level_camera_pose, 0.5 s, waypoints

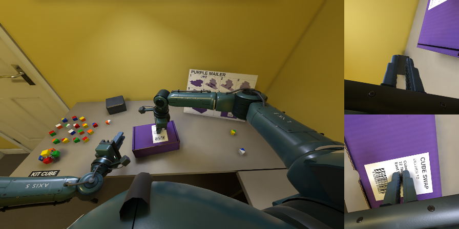R -73 481 383, -17 99 -1, -23 -3 97, 7. L -229 426 306, 7 17 98, 3 98 -17, 14. Base. Head -13 43. Camera 575, 0 69 73, 100 0 0
R482620346483599499477497597007 L443607326507517598503598483014 B500500500 E500500

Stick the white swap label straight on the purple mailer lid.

R482622346483599499477497597008 L435606326507517598503598483014
